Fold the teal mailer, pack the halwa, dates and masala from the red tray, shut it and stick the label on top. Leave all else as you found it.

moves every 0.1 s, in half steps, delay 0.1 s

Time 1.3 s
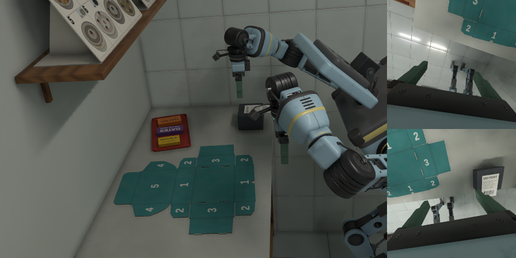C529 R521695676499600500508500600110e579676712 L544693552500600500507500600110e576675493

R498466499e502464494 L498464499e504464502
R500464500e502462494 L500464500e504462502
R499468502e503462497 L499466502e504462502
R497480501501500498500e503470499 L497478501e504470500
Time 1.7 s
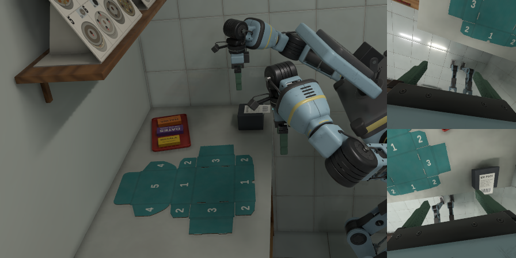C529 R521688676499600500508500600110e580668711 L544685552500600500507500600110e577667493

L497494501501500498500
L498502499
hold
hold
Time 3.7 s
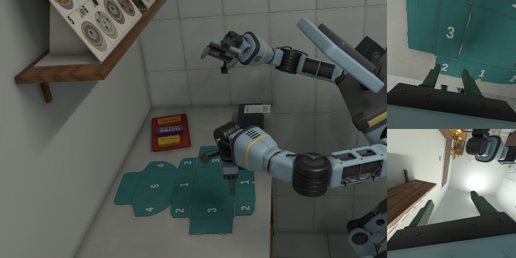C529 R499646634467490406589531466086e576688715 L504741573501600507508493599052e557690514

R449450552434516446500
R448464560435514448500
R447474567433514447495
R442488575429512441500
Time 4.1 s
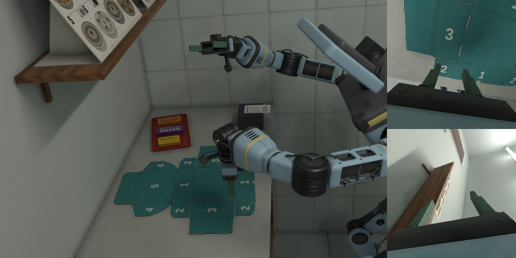C529 R486635648444461427583467455081e577693718 L503741574500600507508493599052e556691515

R437502582426510440500
R438518569431510442500
R444532545442508447500
R467522521464504467500
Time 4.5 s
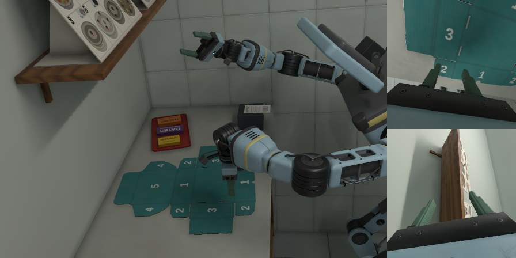C529 R475638661424458450559423476081e579693719 L503741574500600507508493599052e556691515

R489508506488502488497
R500500500
hold
hold
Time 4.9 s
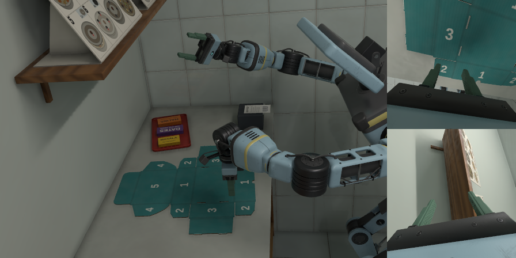C529 R472640663420460455551415484078e579692719 L503741574500600507508493599052e556691515

hold
R474530515470504474500
R450564531442508447495
R447582532435508439500
R458586528437510443493
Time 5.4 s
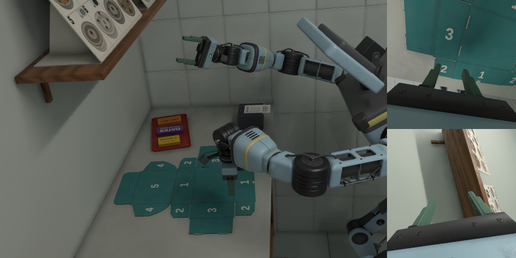C529 R467646666412468465534406502077e578691719 L503741574500600507508493599052e556691515

R467600521438514441500
R476616516438516436497
R487628510438518432500
R498634504440520431500
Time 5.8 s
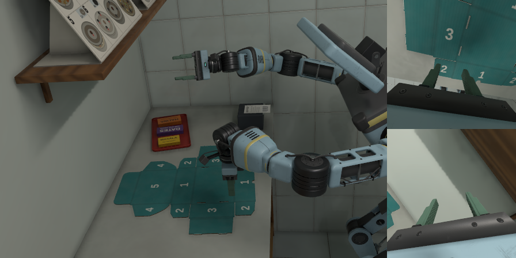C529 R459667671401497483495412546067e577692717 L503741574500600507508493599052e556691515

R515634496442524432500
R530636491447526431495
R546632485451528431500
R560628482458530430497e491516485
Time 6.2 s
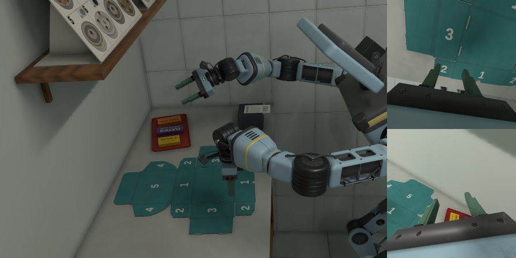C529 R463700670412546492469456585062e574698713 L503741574500600507508493599052e556691515

R576620476463532428500e493508486
R590612473468532428496
R608604472474534424500
R623596472481536418497
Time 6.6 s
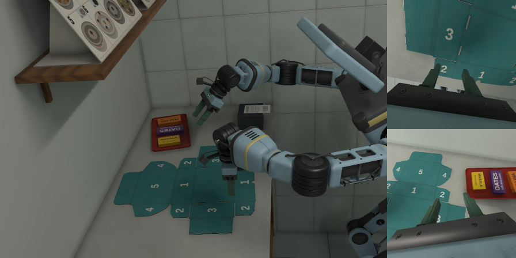C529 R478723666439579492477493597055e573700711 L503741574500600508508492599052e556691515

R637576474491536415500
R634556481496532422500e490512483
R585528489499518452500
R529510497502506481500
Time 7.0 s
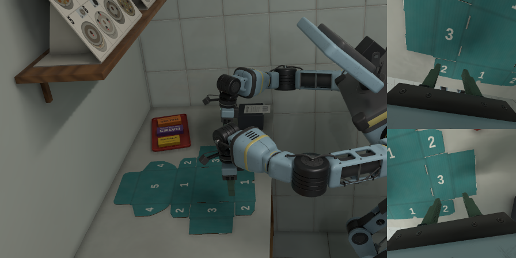C529 R505740660491599492505509600052e571704707 L503741574500600508508492599052e556691515

L500500500
hold
hold
hold
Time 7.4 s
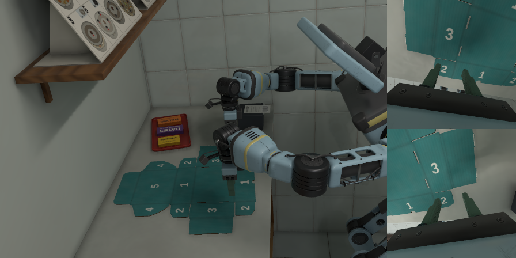C529 R509741659499600492508508599052e570705707 L503741574500600508508493599052e556691515

B504501500
B514502500
B528504501
B542506501
B553508501
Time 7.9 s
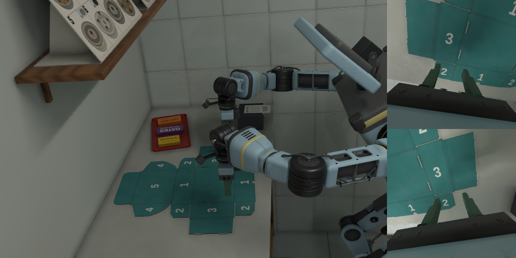C529 R504740659498600492508508599052e565705706 L498741573500600507508493599052e551691514

B558509502
B558509502
B554508501
B545506501
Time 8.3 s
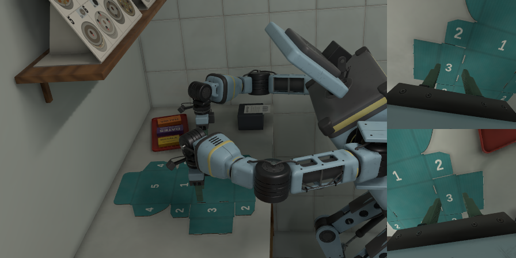C529 R476741656499600493508508599052e534705703 L470741570500600508507492599052e521691512

B533505501
B519503501
hold
hold
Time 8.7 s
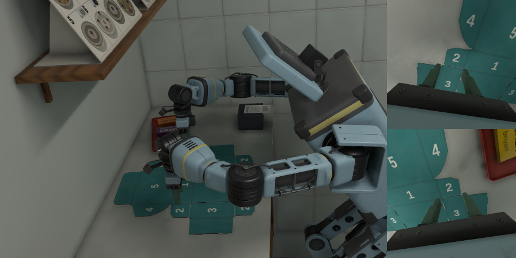C529 R462741655499600493507507599052e524705702 L457742569501600508507492599052e512691511

hold
hold
hold
hold
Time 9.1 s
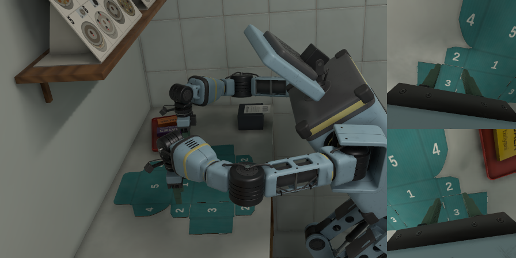C529 R464741655499600492507508599052e524705702 L459741569500600507507493599052e512691511

hold
R500546504 L497546501
R499590506500502500500 L493590501
R499594506 L495592502
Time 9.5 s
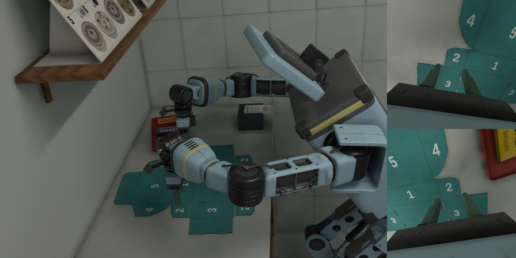C529 R463744655499600493507508599052e525706703 L458744569500600508507492599052e512693511

R498562504 L497560503
R502536501 L502534501
R502520501 L500518500
R500508500 L500508500
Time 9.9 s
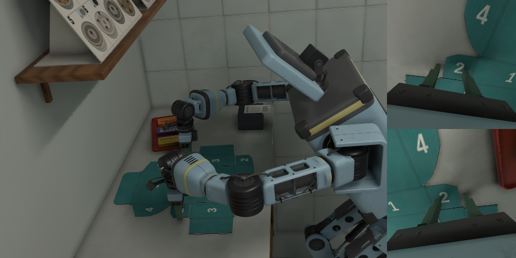C529 R463759656499600493508507599052e526714704 L457759569500600507507493599052e511701511

hold
hold
R499504493 L499504506
R499502487 L501504513e496494509
R502502481498500499500 L501502518
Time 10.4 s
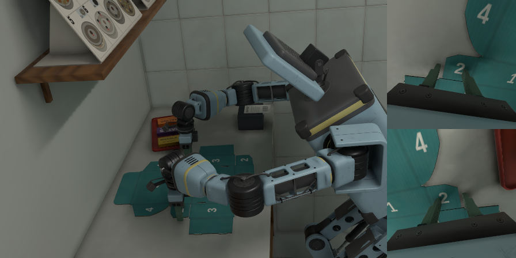C529 R463760656499600493508507599052e526714703 L457760569500600507507493600052e511701512

R502500481 L502500520
R501492487 L502492516503500499500
R500482489 L501480513
R501464483e493478495 L501464518
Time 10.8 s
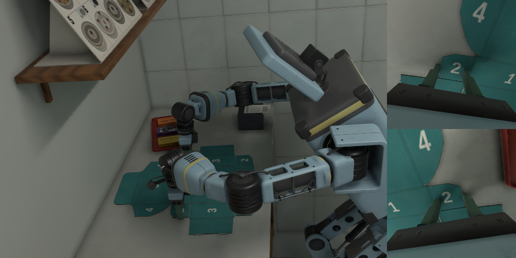C529 R464760654499600494509506599053e525714702 L458759571501600506506494600053e511700514

R502460481 L503460519
R502498501 L503498499
R502540520 L500540480
R499540508 L499540491
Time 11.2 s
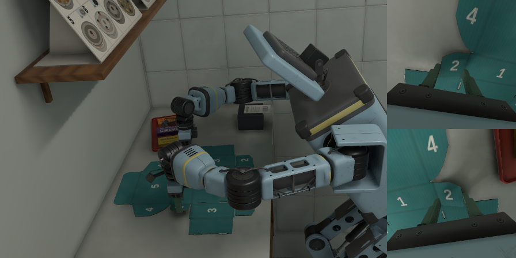C529 R464756654499600493508507599052e526713703 L458756571501600507507493600052e511699512

R498510484 L499510517
R499478476 L501478522
R499458478 L502456520
R498442464496498500497 L505442535e494470519
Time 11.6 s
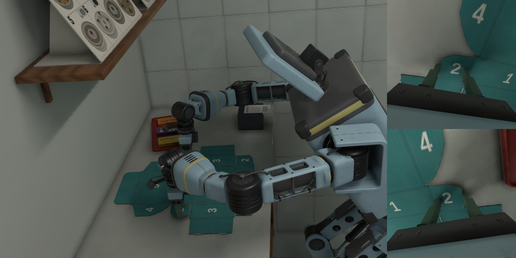C529 R464758654499600494509506599054e525713702 L457758572501600506506494600053e511700514

R499440452493498501483 L505440550506502501484e493468525
R497448436484498502500 L505448565518502499500e495484522
R495462430473500502472 L504464571527500498474e495498517
R493488425464500502500 L505490574534500497500e496518509
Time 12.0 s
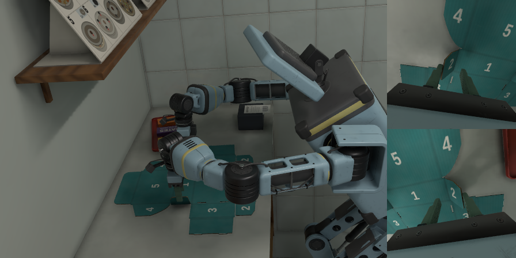C529 R463745643498599486508514599045e522709696 L458745582501599514507486599031e509694519

R494516423460500502500 L506516577541500496500e501540498
R495540435458500502500 L505540565543500497500
R496550448460500502500 L502552551540500498500
R498550469473500502500 L504552532527500498500
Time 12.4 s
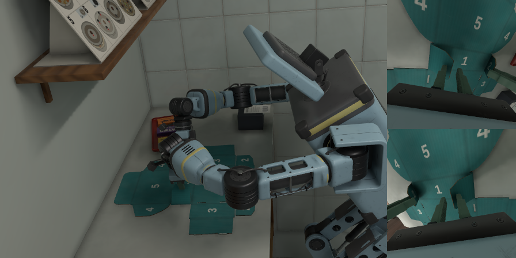C529 R462748629497592462507538592024e523716695 L459748596503592538507462592024e509701519

R499532487 L502532516
R501484509508500501500e495478502 L499484491491500501500
R502442531524500499500 L498440469475500502500
R506422557536500498500 L497422442466500503500
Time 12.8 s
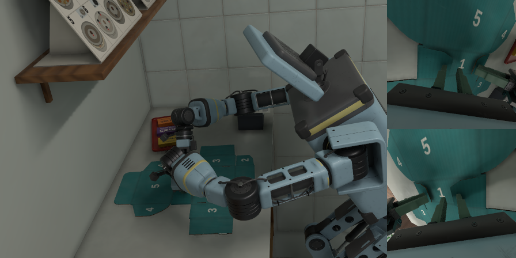C529 R462754626496588453507547588024e524721696 L460753599504589546506453588024e510707518

R514434578538500497509 L503432423462500503509
R530456598534500497500 L515456400466498503500e514446458
R549484608528500497515 L534482386473500502511e528468425
R564510606519500497500 L549508386480500500500e536492411
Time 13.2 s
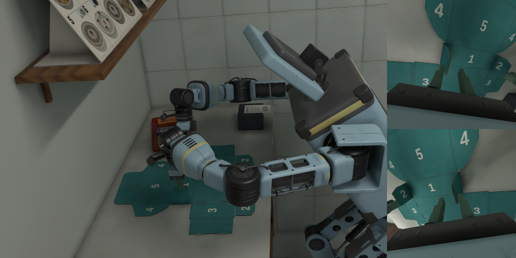C529 R465740642498597477508523597033e524708700 L461739584501597523507477597033e511694514

R571526593512500498506e560510589 L556526394487500499506e543504405
R575540589509500499500 L562540400492500499500e549510410
R577544585507500499506 L562544405492500499506
R574550577508500497500 L561552413492500499500
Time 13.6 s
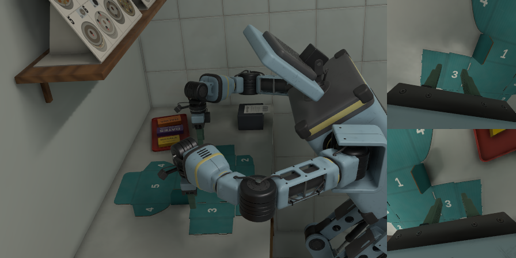C529 R480744663498599488508512599046e536710719 L472744560500599512507488599046e520693494

R561552565505500498500 L550552428494500499500
R536554537503500499500 L530554456
R512552514 L512550483
R499538502 L501536498
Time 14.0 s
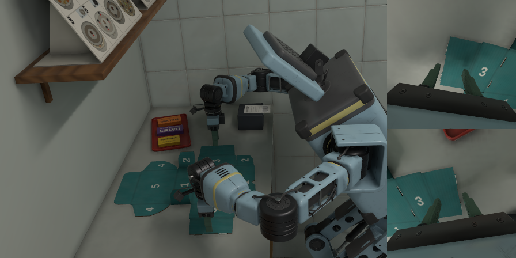C529 R493756676499600492508508599052e550715731 L483756545501600508507492599052e530699481

R499522502 L499522502
R500508500
hold
L500506500
